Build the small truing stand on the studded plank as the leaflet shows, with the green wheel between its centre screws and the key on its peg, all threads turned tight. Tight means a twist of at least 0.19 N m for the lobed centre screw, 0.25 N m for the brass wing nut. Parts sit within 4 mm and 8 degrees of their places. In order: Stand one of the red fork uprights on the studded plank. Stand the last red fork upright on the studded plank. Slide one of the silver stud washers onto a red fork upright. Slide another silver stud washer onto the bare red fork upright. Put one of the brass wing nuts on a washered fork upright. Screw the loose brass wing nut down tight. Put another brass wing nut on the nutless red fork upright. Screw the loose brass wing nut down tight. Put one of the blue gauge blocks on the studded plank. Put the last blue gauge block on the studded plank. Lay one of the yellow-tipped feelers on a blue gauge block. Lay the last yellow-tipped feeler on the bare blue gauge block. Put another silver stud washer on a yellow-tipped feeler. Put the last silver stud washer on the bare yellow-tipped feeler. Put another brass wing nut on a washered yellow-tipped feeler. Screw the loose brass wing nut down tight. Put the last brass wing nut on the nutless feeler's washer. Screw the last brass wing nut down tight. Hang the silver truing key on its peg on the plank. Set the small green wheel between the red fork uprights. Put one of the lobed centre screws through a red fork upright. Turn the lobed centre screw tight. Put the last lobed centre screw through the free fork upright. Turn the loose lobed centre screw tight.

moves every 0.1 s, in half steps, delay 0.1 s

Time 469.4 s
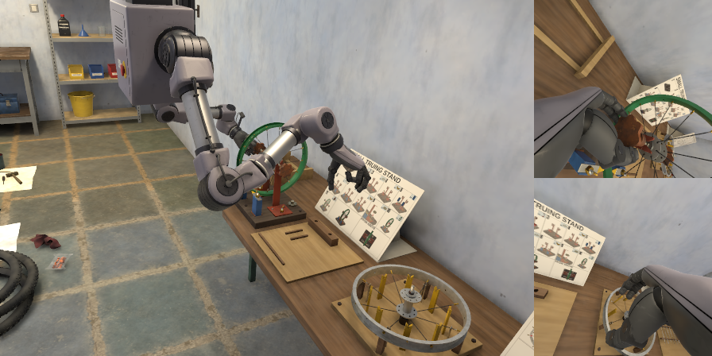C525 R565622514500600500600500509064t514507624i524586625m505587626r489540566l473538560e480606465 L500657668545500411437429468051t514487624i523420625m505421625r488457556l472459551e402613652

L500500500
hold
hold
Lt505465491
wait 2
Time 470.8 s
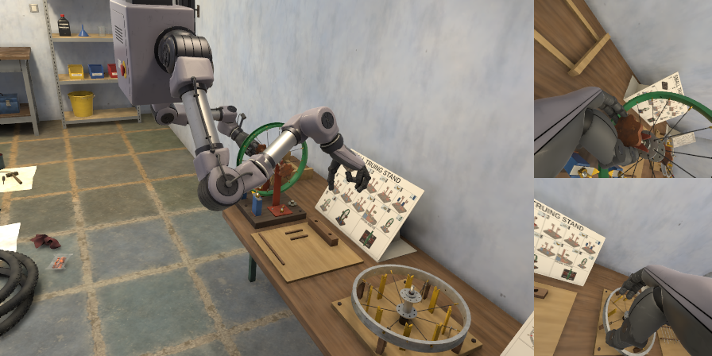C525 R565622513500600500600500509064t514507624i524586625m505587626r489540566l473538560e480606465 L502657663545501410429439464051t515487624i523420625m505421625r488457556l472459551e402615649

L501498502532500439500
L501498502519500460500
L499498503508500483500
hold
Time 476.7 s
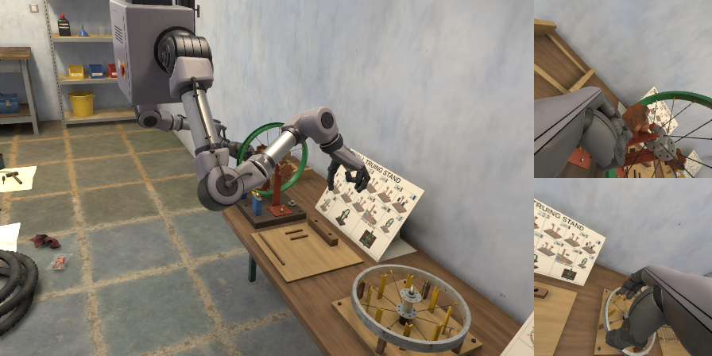C525 R564622513500600500600500509064t514507624i524586625m505587626r489540566l473538560e480606465 L497664661562505421425474439000t521457581i520461621m505457574r489460566l473463560e391617643

L548504524i501492503
L551484525i501491504
L548464524i501492503
L540444521i500495502
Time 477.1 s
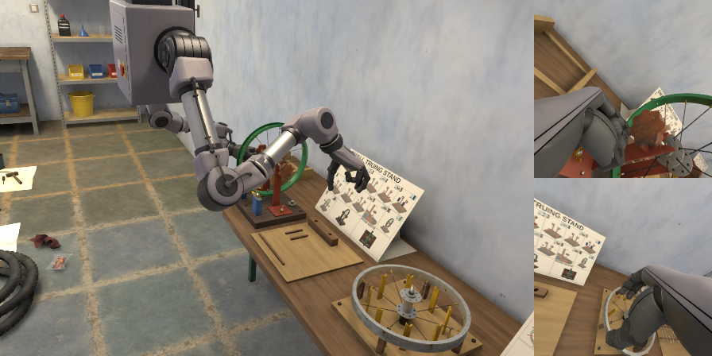C525 R564622513500600500600500509064t514507624i524586625m505587626r489540566l473538560e480606465 L504666664562506422425474439000t521457581i521452625m505457574r489460566l473463560e399617644

L522442510i500501500
L495456498i500502499
L485458491
L474466486i500504499
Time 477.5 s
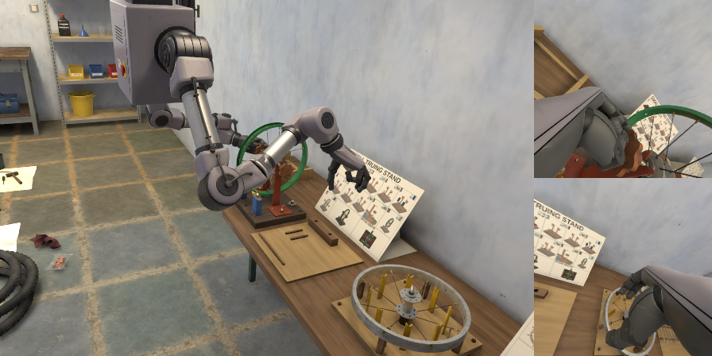C525 R565622514500600500600500509064t514507624i524586625m505587626r489540566l473538560e480605465 L508654666562505421425474439000t521456580i521447626m505457574r489460566l473463560e398616645

L462478480i500504499
L454498477i500504499
L454516477
L458536480i499506498
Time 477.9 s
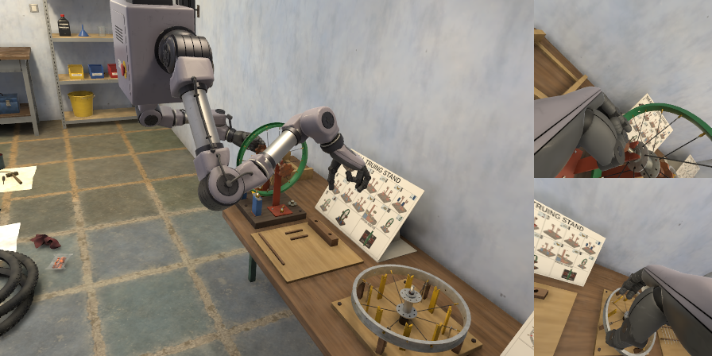C525 R565622514500600500600500509064t514507624i524586625m505587626r489540566l473538560e480605465 L501649662562504422425476439000t521456580i521449626m505457574r489460566l473463560e386615644

L463556482i499507497
L472574487i500503499
L500558500i500496502
L521544512i500494503
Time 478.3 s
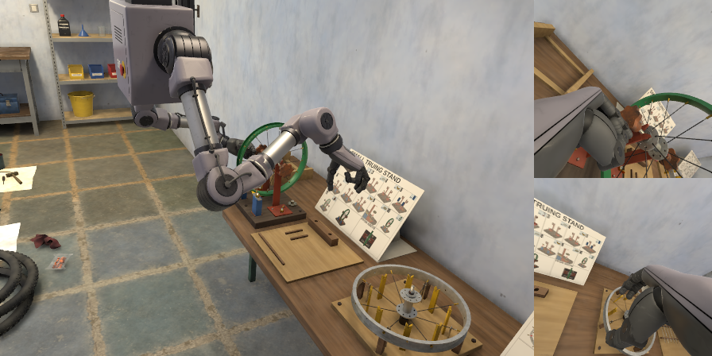C525 R565622513500600500600500509064t514507624i524586625m505587626r489540566l473538560e480606465 L496660660562505421425475439000t521457580i520463620m505457574r489460566l473463560e387616642

L530536517i501491504
L540518521i501489505
L549498526i501489504
L551476525i501490504
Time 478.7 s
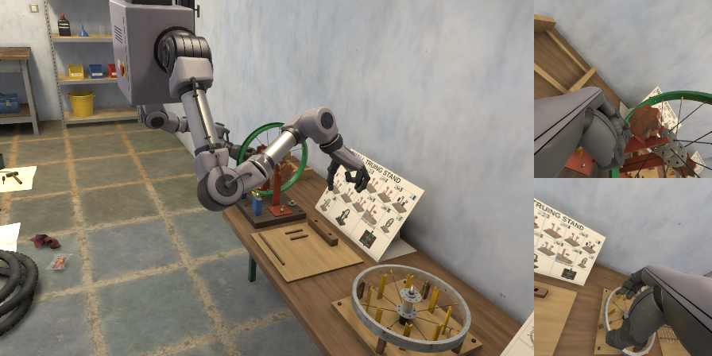C525 R564622513500600500600500509064t514507624i524586625m505587626r489540566l473538560e480606465 L501666663562506421425474439000t521457581i520458623m505457574r489460566l473463560e397617643

L548458522i501493503
L536442516i500497501
L509450505i500501500
L489458496
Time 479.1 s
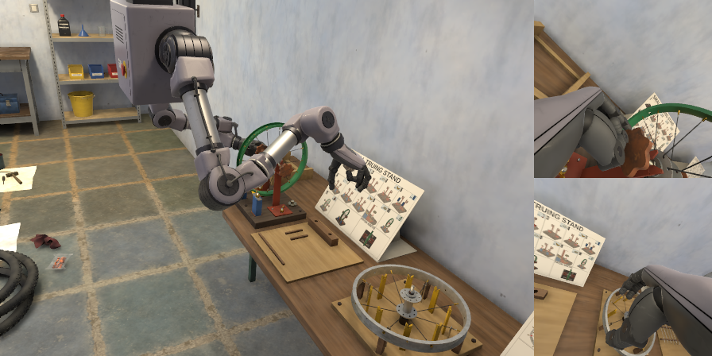C525 R565622514500600500600500509064t514507624i524586625m505587626r489540566l473538560e480605465 L509658666562505421425475439000t521456580i521447626m505457574r489460566l473463560e401617645

L482460490i500502499
L471470485i500504499
L462484480i500505499
L457504478i500506498
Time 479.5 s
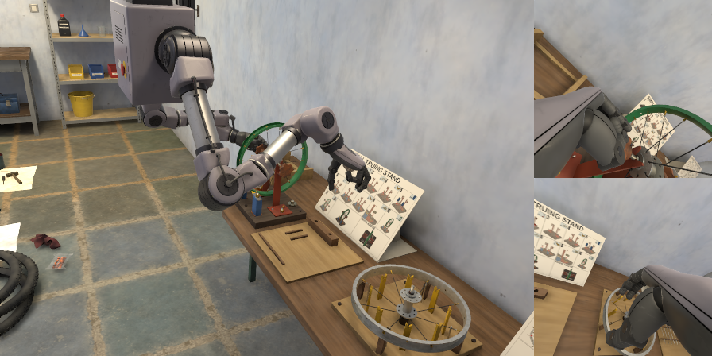C525 R565622514500600500600500509064t514507624i524586625m505587626r489540566l473538560e480605465 L504650663562505422425475439000t521456580i521446627m505457574r489460566l473463560e390616644

L457522478i499510497
L460542481i499510497
L464564484i499509497
L481570493i500499500
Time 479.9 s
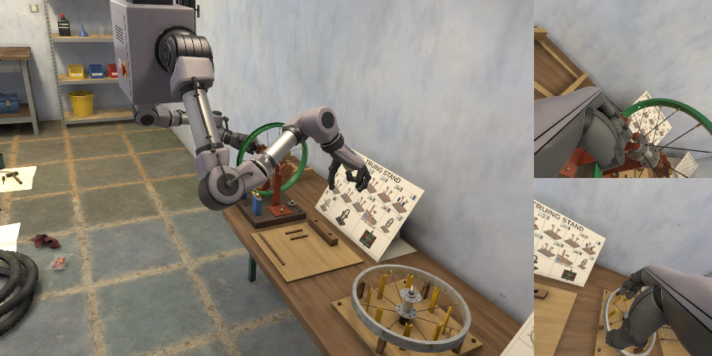C525 R564622513500600500600500509064t514507624i524586625m505587626r489540566l473538560e480606465 L496656659562505421425474439000t521457581i520460622m505457574r489460566l473463560e384616642

L510550508i500495502
L526542513i500498501
L533534515i501493503
L545514521i501493503
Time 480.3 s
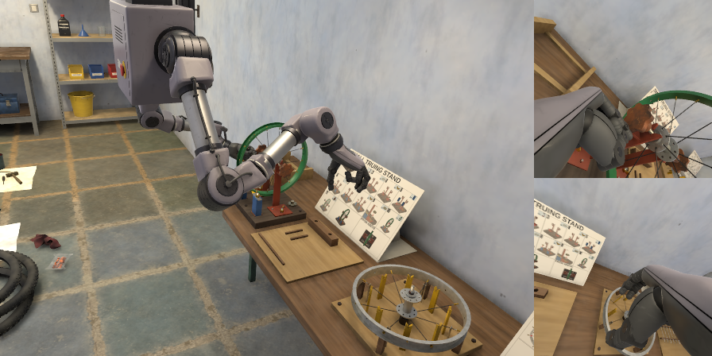C525 R564622513500600500600500509064t514507624i524586625m505587626r489540566l473538560e480606465 L498664660562505421425474439000t521457580i520462620m505457574r489460566l473463560e390617642

L550498523i501493503
L545492521i501488506
L535492519i501488506
L515494519i501491504
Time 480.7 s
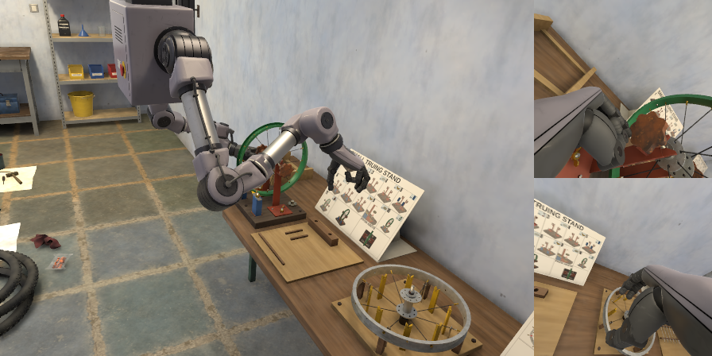C525 R565622514500600500600500509064t514507624i524586625m505587626r489540566l473538560e480606465 L506666665562505421425474439000t521456580i520453625m505457574r489460566l473463560e402617645

L489502520i501493502
L470496525i500499500
L469482528i500503499
L480482518
